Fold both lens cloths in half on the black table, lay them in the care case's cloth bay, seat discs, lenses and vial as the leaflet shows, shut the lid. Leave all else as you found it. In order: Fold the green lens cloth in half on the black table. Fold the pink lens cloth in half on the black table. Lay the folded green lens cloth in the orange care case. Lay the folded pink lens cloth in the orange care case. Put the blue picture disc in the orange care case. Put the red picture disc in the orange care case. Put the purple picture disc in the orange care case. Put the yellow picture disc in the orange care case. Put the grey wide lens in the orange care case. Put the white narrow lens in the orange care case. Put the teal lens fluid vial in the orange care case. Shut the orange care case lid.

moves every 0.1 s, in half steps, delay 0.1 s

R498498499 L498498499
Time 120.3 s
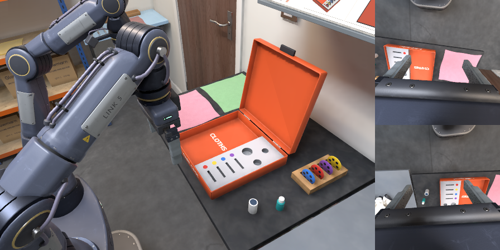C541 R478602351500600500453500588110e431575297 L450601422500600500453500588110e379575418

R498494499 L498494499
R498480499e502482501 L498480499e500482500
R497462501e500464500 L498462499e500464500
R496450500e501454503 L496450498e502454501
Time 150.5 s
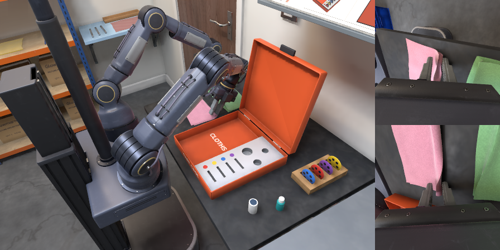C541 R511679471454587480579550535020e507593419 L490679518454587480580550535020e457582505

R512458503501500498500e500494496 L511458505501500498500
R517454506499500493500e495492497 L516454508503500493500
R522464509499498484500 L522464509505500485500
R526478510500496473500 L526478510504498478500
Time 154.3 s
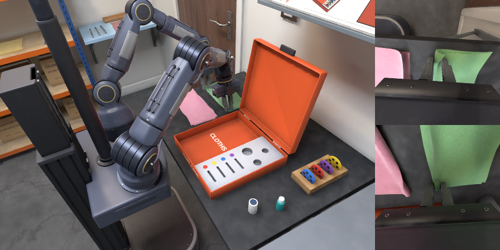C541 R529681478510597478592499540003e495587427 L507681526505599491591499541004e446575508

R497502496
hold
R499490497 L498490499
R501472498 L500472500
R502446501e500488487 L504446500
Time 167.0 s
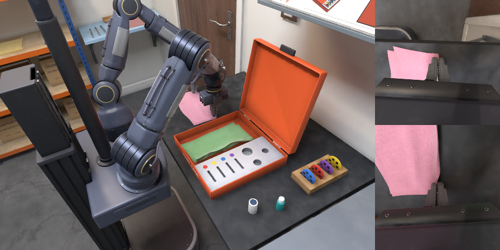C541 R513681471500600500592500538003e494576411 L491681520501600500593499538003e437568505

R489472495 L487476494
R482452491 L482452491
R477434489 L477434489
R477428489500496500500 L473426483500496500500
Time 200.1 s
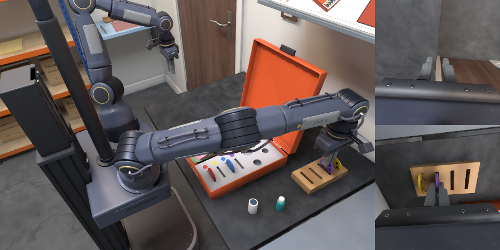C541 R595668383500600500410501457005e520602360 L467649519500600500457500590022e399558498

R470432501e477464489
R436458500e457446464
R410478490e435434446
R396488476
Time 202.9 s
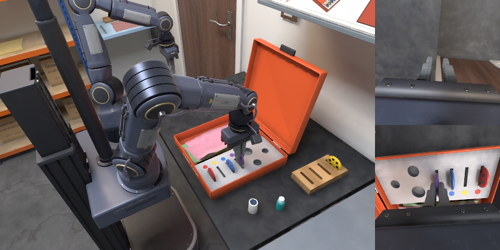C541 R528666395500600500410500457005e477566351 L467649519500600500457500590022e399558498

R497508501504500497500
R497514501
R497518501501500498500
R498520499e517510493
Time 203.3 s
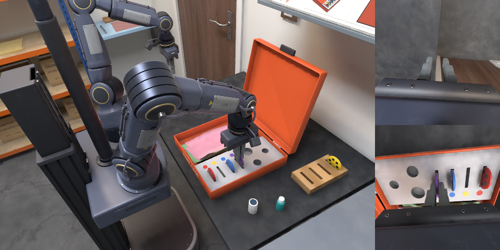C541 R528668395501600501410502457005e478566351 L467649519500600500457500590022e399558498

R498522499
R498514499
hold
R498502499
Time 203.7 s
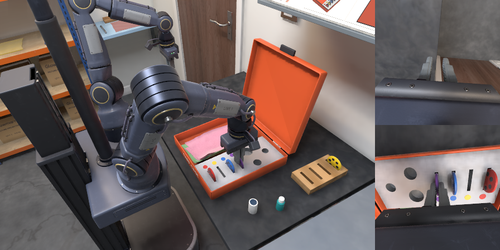C541 R528672395502600501410502457005e481568350 L467649519500600500457500590022e399558498

hold
R498502499500500500518
hold
hold
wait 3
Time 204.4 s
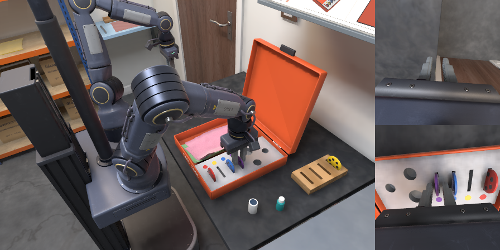C541 R528672395502600501410502457023e481568350 L467649519500600500457500590022e399558498

R498494499
R498480499
R498462499
R498446499
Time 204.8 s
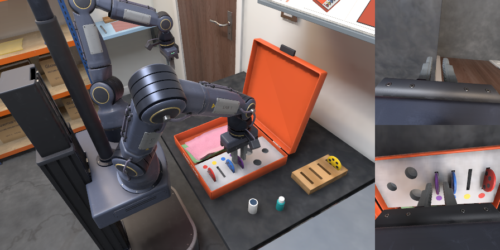C541 R528668395502600501410502457023e478567350 L467649519500600500457500590022e399558498

R506436496
R534448485501500498500
R568466470502500496500
R585486461502500496500
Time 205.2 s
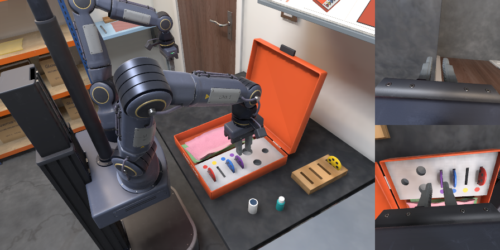C541 R535658392503600502410504457023e475565350 L467649519500600500457500590022e399558498

R593496458503500495500
R595500459503500495500
R596498462503500495500
R599498470502500492500
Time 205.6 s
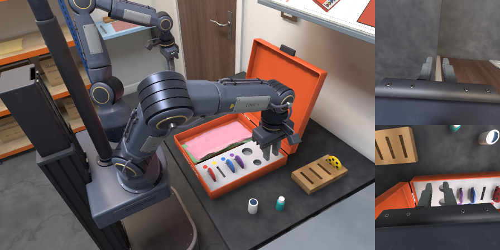C541 R556657383506600504410507457023e487572347 L467649519500600500457500590022e399558498

R598498481502500492500e563548493
R600498499503500493500
R600500515503500495500
R597500529501500494500
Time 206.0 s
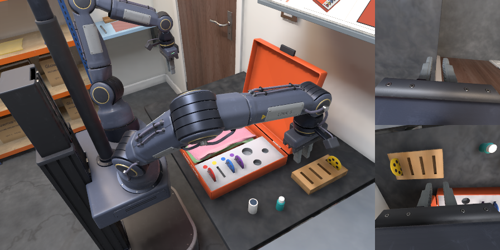C541 R578657382510599506410512457023e501583348 L467649519500600500457500590022e399558498

R594500536502500492500
R590504526502500492500
R582510513502500492500
R557520505
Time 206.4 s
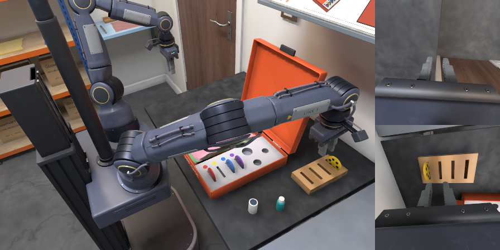C541 R598659387514599507411516458023e515596357 L467649519500600500457500590022e399558498

R526524501
R509514500501500498500
hold
hold
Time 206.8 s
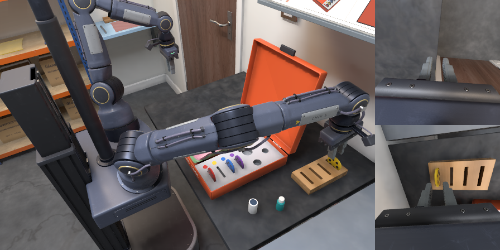C541 R602662387515599508411517458023e518599358 L467649519500600500457500590022e399558498

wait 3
R497498501
hold
hold
R498510499
R500522500
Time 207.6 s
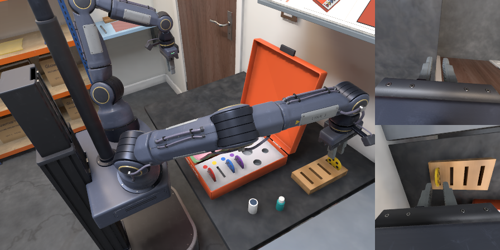C541 R602663387515599508411517458023e518599358 L467649519500600500457500590022e399558498

R503532499
R503536499
R501532498
R498524499
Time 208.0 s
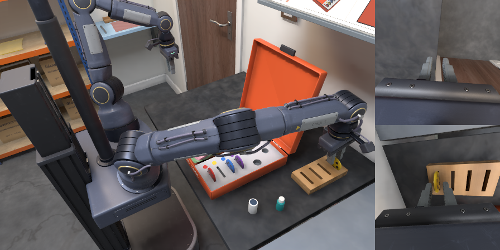C541 R602671387515599508411517458023e519602358 L467649519500600500457500590022e399558498

R498510499499500497500
hold
hold
hold
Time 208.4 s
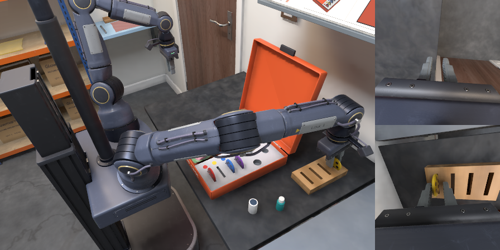C541 R602672387516598507411518458023e519602357 L467649519500600500457500590022e399558498

R498498499500500500477
hold
R497498501
hold
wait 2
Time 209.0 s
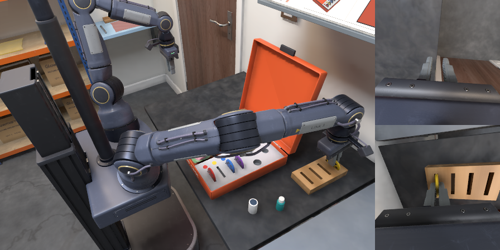C541 R602672387516598507411518458005e519602358 L467649519500600500457500590022e399558498

R498494499
R498478499
R497458501
R491440500e493484501
R479434497499500502500
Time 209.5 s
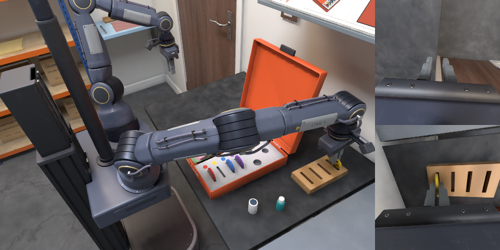C541 R602668387516598507411518458005e519601358 L467649519500600500457500590022e399558498

R452442490497500505500
R421462489498500508500
R401480488497500510500
R395492492497500510500
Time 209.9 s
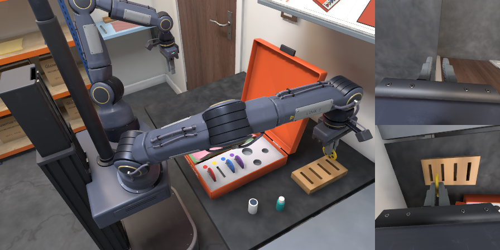C541 R590656385513599506411514458005e508588352 L467649519500600500457500590022e399558498

R393498495497500507500
R392498499497500507500
R392498503
R394500504499500506500
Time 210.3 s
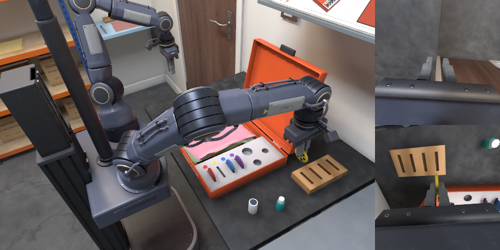C541 R570656384508600503410509457005e497579349 L467649519500600500457500590022e399558498

R394500504499500506500
R395498507
R393498506498500504500
R394498504497500505500
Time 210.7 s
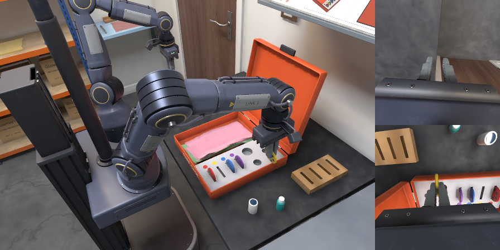C541 R545656385505600502410506457005e476566350 L467649519500600500457500590022e399558498

R394500504499500506500
R398500504499500506500
R404504505
R416510504498500504500
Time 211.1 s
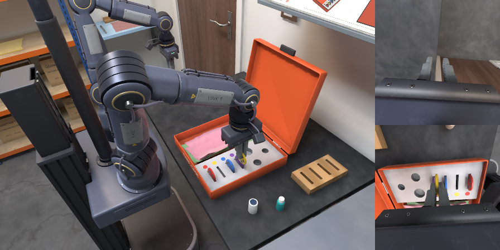C541 R523656386502600501410502457005e458559356 L467649519500600500457500590022e399558498

R442524501
R466538501
R485540499
R494534499
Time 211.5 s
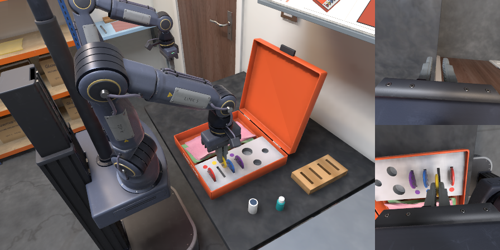C541 R512662387500600500410500457005e456558357 L467649519500600500457500590022e399558498

R498518499
hold
hold
R497506501
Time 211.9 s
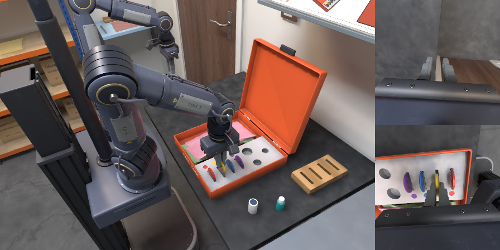C541 R512666387500600500410500457005e458559356 L467649519500600500457500590022e399558498

R497514501
R498516499
R498518499
R498520499
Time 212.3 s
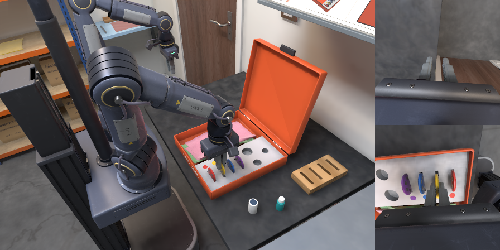C541 R511669387500600500410500457005e460560355 L467649519500600500457500590022e399558498

R500520500
R497512501
R497504501
hold
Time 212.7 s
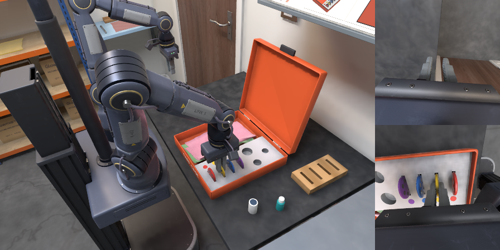C541 R511672387500600500410500457005e464561353 L467649519500600500457500590022e399558498

hold
R498502499500500500518 L498498499500500500534
hold
hold
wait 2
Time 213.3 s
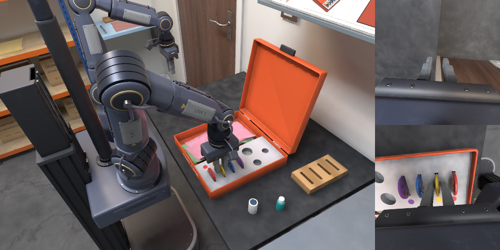C541 R511672387500600500410500457023e464561353 L467649519500600500457500590027e399558498

L498500499
hold
hold
R498488499 L506500496501504498500
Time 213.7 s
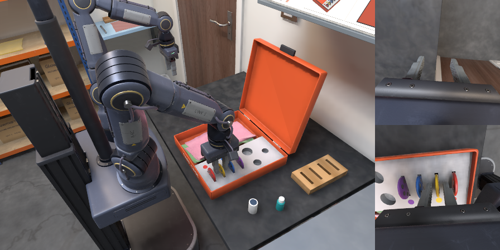C541 R511673387500600500410500457023e464561353 L467649519500600500457500590056e399558498

R498470499 L520502492500508496500
R500452500500502500500 L536504484497516492500
R501436498 L552506479495524487500
R505438489500510500500 L564508473494528484500
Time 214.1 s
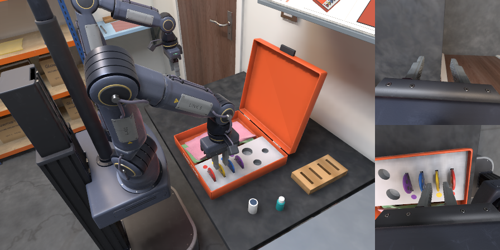C541 R512663387500600500409500458023e456558357 L475651516506600498468504595056e404558497

R516454477500524500500e468490520 L572508470493532481500e546500491
R523474467502534501500 L572508470493532481500
R527484462502536501500 L572508470493532481500
R526488464500536500500 L570508469493530481500
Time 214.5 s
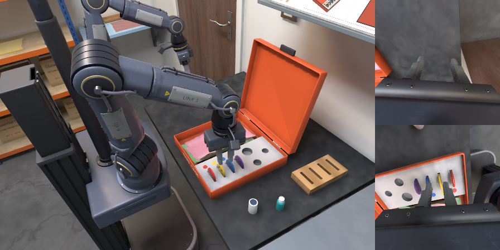C541 R515656382500600501403500476023e452557359 L489652510516598491489510599056e411558496

R525492463500536500500 L570508469495530482500
R526492464500538500500 L572508470495532482500
R525492466500536500500 L570508469493532481500
R525490466498536499500 L570506469493532481500
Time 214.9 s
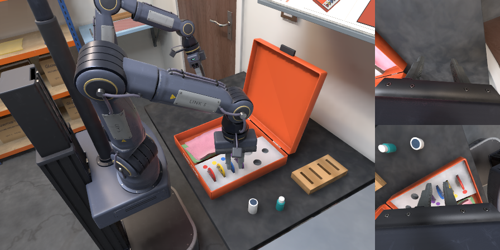C541 R522655374500600501400500503023e454558358 L505655504525595482514515598056e422560497

R525490463498536499500 L568506470493530481500
R526490464500536500500 L568508470493530481500
R526490464500536500500 L568508469493532481500
R526490464500536500500 L571506468493532481500
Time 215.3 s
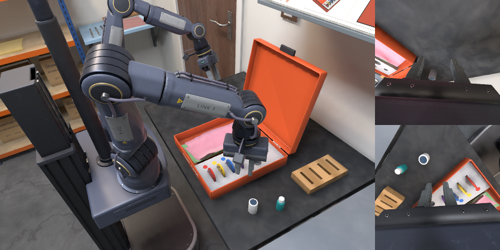C541 R528652365500600500406500533023e458559356 L522657496532589469541516590056e435566502

R525492466500538500500 L570506469493532481500
R524492465500536500500 L568506470493530483500
R524490465500536500500 L568508470493530483500
R526490464500536500500 L566508470493532481500
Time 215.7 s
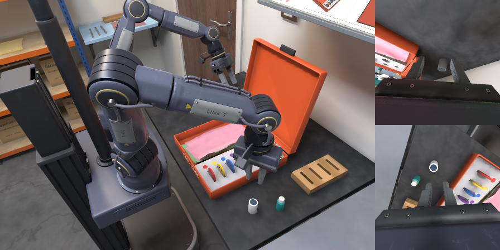C541 R533651359500600500416500555023e461560354 L536658490534584458560514578056e444572506

R526490464500536500500 L566506470493532481500
R525490466498536499500 L566506470493530481500
R523490467498536499500 L566506470493530481500
R523490467500536500500 L566508470495530482500
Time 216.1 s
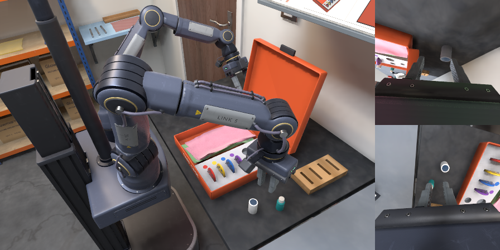C541 R540649350500600500437500578023e466563350 L552660482533576445581507558056e460587509

R523492467500534500500 L561510470494528484500
R520492472500528500500 L549516472495522487500
R513494482500520500500 L532522480496514489500
R505496489500512500500 L517516488498508495500
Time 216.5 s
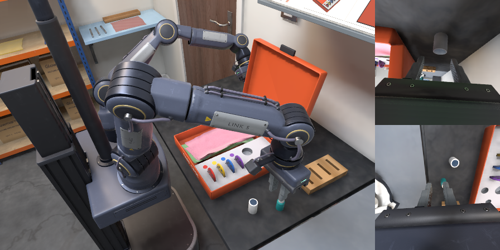C541 R545648344500600500455500589023e470565348 L563664476530571437590501544056e470601508

L504506495
L498500499
hold
hold
hold
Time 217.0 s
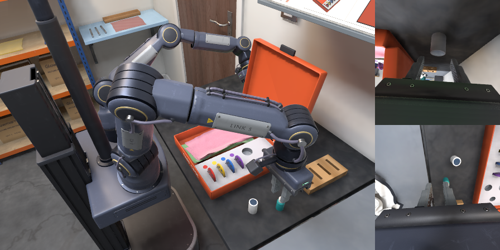C541 R545648343500600500457500590023e470565348 L564665476530571436590500543056e471602508

hold
L496498503
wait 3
L500508496
L502520492
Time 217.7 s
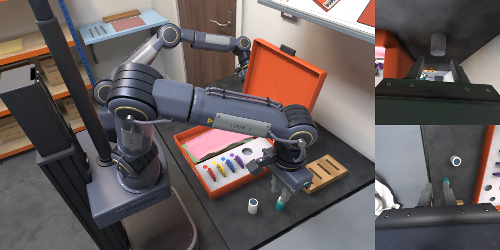C541 R545648343500600500457500590023e470565348 L564665476530571436590500543056e471602508

L502530487499500497500
L502534486
R497496501 L503528488
L502520492
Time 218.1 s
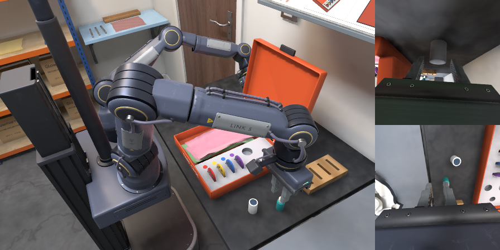C541 R545648343500600500457500590023e470565348 L565672473530571436590500543056e473605508

L500512496
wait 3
L497498501500500500460
L497498501500500500460
L497498501500500500460
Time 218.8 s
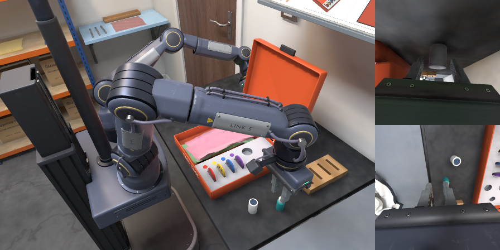C541 R545647343500600500457500590023e470565348 L566674472530571436590500543056e474607507

hold
L497498501500500500460
hold
L497488501
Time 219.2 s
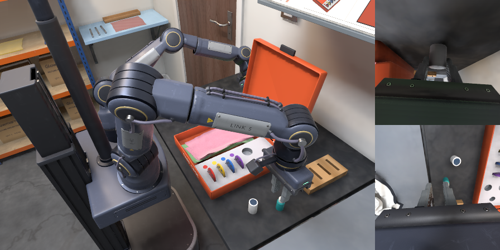C541 R545647343500600500457500590023e470565348 L566674473530571436590500543034e474607507

L497470501
L497448501
L495432502
L482430514e479460497
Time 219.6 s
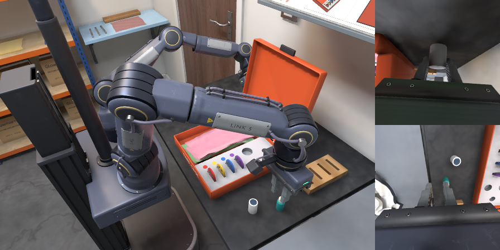C541 R545647343500600500457500590023e470565348 L566669473530571436590500543034e473604507

L461438530
L439460539
L419482539
L405494521
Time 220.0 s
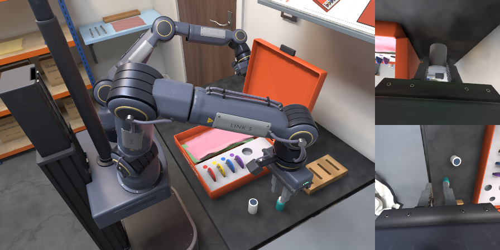C541 R545647343500600500457500590023e470565348 L558656478531571436590499543034e465594509

L401496494
L402498468
L409498449
L428500432
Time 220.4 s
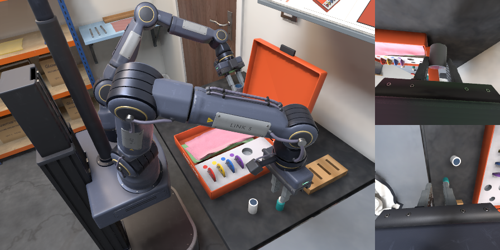C541 R545647343500600500457500590023e470565348 L536656476531571436590499543034e445578515

L451498417
L475498404
L496498398
L511498399e531496455
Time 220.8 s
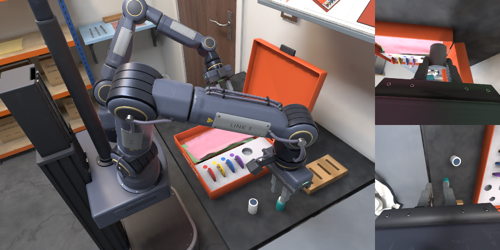C541 R545647343500600500457500590023e471565348 L527656460530571436590500543034e443574511

L516498397e538498449
L519498400e538502449
L521498401e539506448
L523498402e537508442
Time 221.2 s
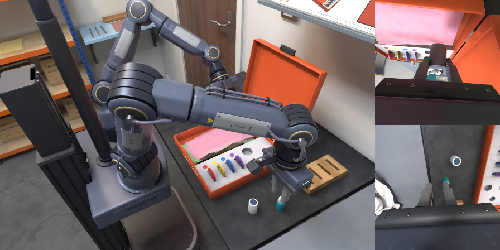C541 R545647343500600500457500590023e470565348 L530656438530571436591500542034e450574500

L522498400e537508438
L519500405e534510439
L517504415e530512443
L513516437e528518456
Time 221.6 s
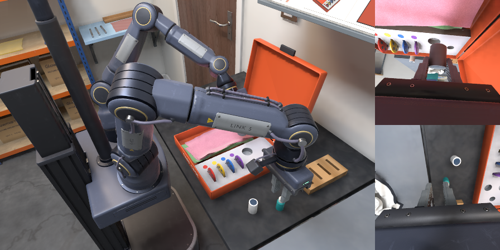C541 R545647343500600500457500590023e470565348 L536656414530571436591500542034e460576484

L507532459e528522474
L502538481e525522490
L499536493
L498526499
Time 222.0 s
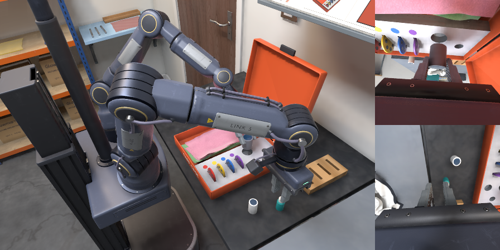C541 R545647343500600500457500590023e470565348 L538662406530571436590500543034e464580480

L497512501
hold
L497498501
hold
L496502503
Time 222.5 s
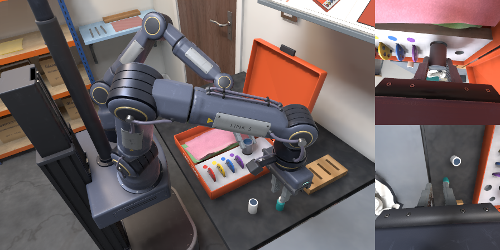C541 R545647343500600500457500590023e470565348 L538666406530571436590500543034e465582481

L496506503
L496512503498500499500
L496514503
L496518503
